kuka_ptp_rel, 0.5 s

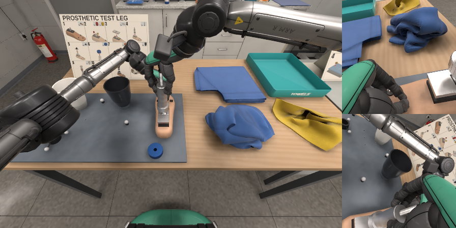R joints 105 37 -85 113 -98 63 -155, 456 29 1010, 1 -2 -100, 58 81 -1, 21, tips 16 29 124, 24 63 125, 6 67 125, -10 43 56, -22 42 51. L joints 77 13 -62 43 105 -87 -47, 552 28 862, -46 -8 -88, -17 98 0, 0, tips 18 -40 123, 18 -51 125, 6 -45 65, -10 -42 57, -22 -42 52. Torso joints 222. Base. Head 0 42. Camera 146 1 1267, 64 0 -77, 0 -100 0

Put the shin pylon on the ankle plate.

R: PTP_REL {A1 -0.58, A2 0.11, A3 -0.44, A4 0.23, A5 -0.80, A6 -0.54, A7 0.17}
R: GRIP(6.1)
L: GRIP(0.4)
L: SET_index({index_x 0.2, index_y -1.0, index_z 0.3})
